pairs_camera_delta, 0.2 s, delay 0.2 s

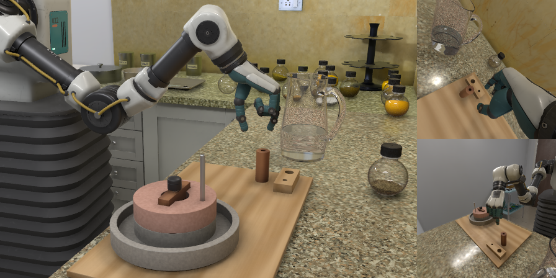R 101 -30 962, -1 95 30, 99 -3 12, 24, tips 15 20 124, 15 74 126, 6 43 74, -10 40 66, -22 39 60. Base. Camera 404, 1 -95 -30

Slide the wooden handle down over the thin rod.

position x=+16 y=+28 z=+38 rotation rx=-0.4 ry=-0.8 rz=-0.1 grip=+1 thumb thumb_x=+0 thumb_y=+0 thumb_z=+0 index index_x=+0 index_y=+0 index_z=+0 middle middle_x=+0 middle_y=+0 middle_z=+0 ring ring_x=-1 ring_y=+0 ring_z=+0 little little_x=+1 little_y=+0 little_z=+0 | base forward=+0 left=+0 turn_left=+0.0
